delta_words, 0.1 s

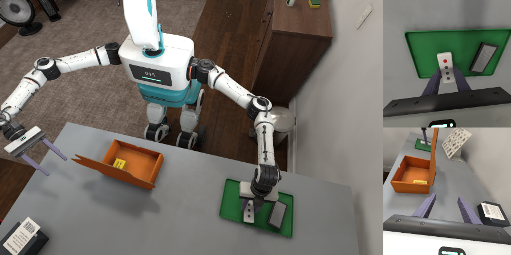R -583 776 267, 66 55 -51, -51 -17 -84, 70. L 211 884 111, -4 96 -26, 99 0 -15, 39. Base. Camera 934, -2 87 49, 100 3 0

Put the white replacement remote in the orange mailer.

R right 0 L left 13 up 43 away 7 close 3 B500500500
